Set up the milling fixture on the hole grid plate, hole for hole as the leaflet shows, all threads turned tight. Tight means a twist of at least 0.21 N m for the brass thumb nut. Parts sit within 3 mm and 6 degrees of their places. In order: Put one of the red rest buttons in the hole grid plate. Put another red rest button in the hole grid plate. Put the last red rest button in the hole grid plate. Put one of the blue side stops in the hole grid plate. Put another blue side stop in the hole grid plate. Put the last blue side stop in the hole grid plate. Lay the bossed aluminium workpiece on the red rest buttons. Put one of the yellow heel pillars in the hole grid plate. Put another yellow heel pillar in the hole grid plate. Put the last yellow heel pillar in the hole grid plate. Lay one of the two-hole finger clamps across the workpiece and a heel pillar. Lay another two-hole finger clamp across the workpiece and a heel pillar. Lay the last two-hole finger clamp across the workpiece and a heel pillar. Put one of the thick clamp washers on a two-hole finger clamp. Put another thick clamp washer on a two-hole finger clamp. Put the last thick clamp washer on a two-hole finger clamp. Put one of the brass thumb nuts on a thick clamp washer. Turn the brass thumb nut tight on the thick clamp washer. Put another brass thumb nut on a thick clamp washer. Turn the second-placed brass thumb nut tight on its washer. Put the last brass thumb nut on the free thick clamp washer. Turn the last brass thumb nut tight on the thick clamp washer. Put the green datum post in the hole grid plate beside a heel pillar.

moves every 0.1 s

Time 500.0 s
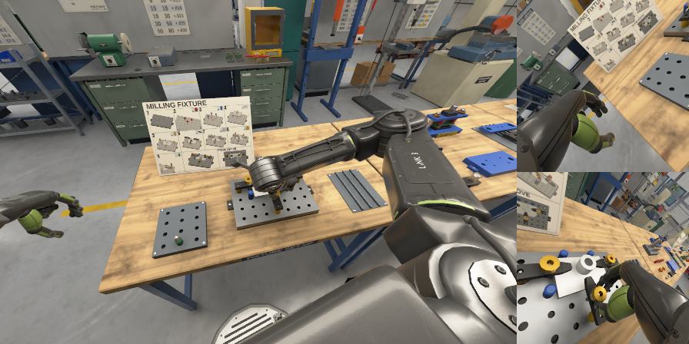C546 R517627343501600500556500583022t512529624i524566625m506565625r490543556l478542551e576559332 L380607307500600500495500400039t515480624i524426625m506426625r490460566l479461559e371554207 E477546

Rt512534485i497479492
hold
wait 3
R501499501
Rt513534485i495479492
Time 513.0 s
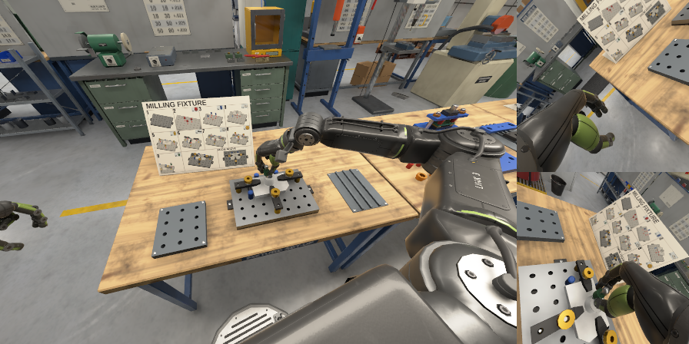C546 R511614360500600500416500554011t514534624i524561626m506559625r490543556l478542551e601562318 L364606300500600500496500400039t515480624i524426625m506426625r490460566l479461559e371556200 E477546

R543495530500486500500
R542498529500487500500e510497491
R541502529500487500500e504497497
R537509526500487499500e500503499
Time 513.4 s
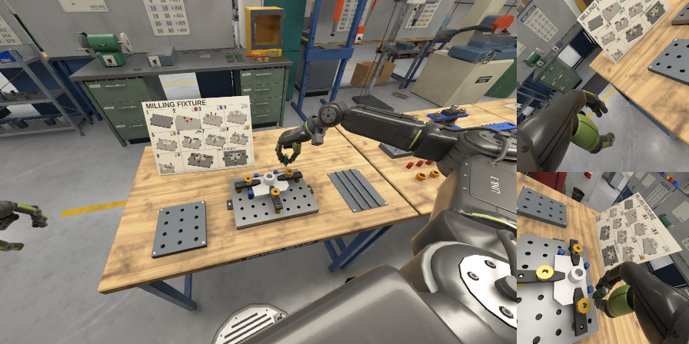C546 R530614373500600500407500537011t514534624i524561626m506559625r490543556l478542551e606560313 L363606300500600500496500400039t515480624i524426625m506426625r490460566l479461559e371555200 E477546

R533517522500487499500e495510504
R524524517500488500500e493510505
R514529509501491500500e492509507
R506525504501495499500e494508504
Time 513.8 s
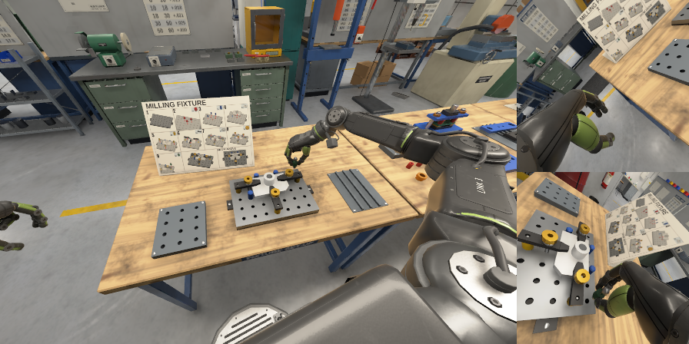C546 R539626380500600500403500522011t514534624i524561626m506559625r490543556l478542551e603564315 L363606299500600500496500400039t515480624i524426625m506426625r490460566l479461559e371555200 E477546

R502519500e496508502
R501513499500499500500e496505503
R500508499
R500504499
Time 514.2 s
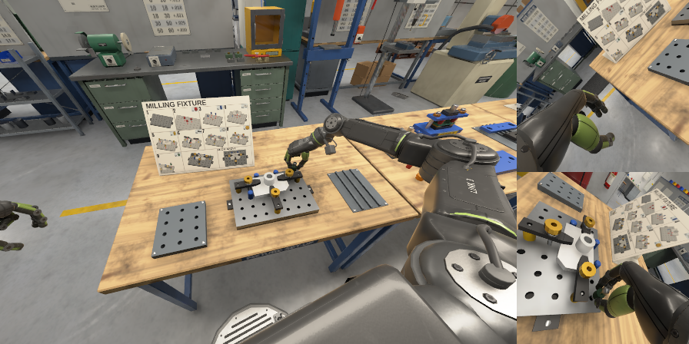C546 R539631380500600500402500521011t514534624i524561626m506559625r490543556l478542551e602567316 L364606299500600500496500400039t515480624i524426625m506426625r490460566l479461559e371556200 E477546

hold
hold
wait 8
R500500500
R501501500500500501500
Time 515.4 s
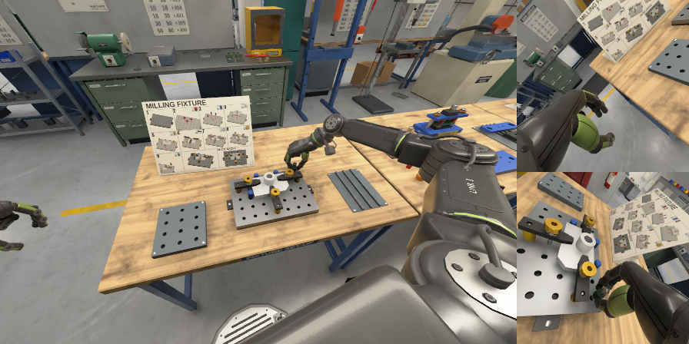C546 R539632380500600500402500521011t514534624i524561626m506559625r490543556l478542551e602567316 L364606299500600500496500400039t515480624i524426625m506426625r490460566l479461559e371556200 E477546

R501502500499500502500i498486495m500493497r500501500
R501502500
R500502499
R500502499
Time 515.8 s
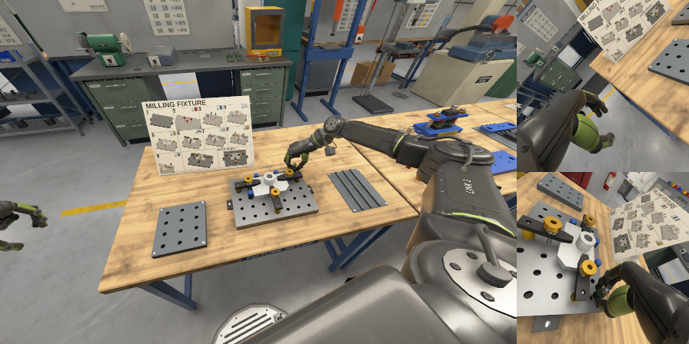C546 R539633380498600499402499521011t514534624i525561626m506559625r490543556l478542551e601568316 L364606299500600500496500400039t515480624i524426625m506426625r490460566l479461559e371556200 E477546

R500502499
R501501499
R501501499
R501501499
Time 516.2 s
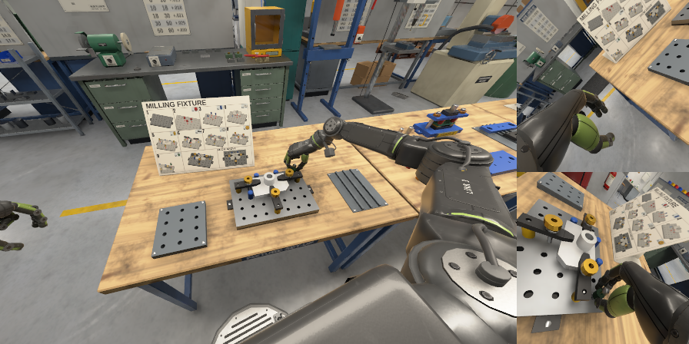C546 R539634380499600499402499521011t514534624i525561626m506559625r490543556l478542551e601568316 L364606299500600500496500400039t515480624i524426625m506426625r490460566l479461559e371556200 E477546

R500502499
R500503499
R500504499
R500504499
